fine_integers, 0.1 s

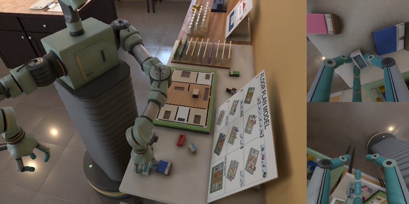R 278 -432 209, 0 1 -100, -51 86 0, 43, tips 0 -29 147, 26 15 147, -26 15 147. L 509 -113 22, 0 0 -100, 82 57 0, 27, tips 0 25 147, 16 -13 144, -16 -13 144. Base. Camera 941 -397 928, -54 47 -70, 71 70 -8
27817,-43161,20945,-8266,30267,78,4343,0,-2950,14708,2582,1495,14660,-2579,1495,14660,50920,-11301,2199,-14573,-27776,-18,2726,0,2451,14674,1553,-1294,14435,-1556,-1282,14421,0,0,0

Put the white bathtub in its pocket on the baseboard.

27804,-43166,20946,-8266,30266,71,4392,0,-2976,14715,2619,1503,14669,-2616,1504,14670,51046,-10716,3713,-14571,-27776,-11,1262,0,1568,14296,1186,-748,14211,-1177,-733,14193,-3,4,1
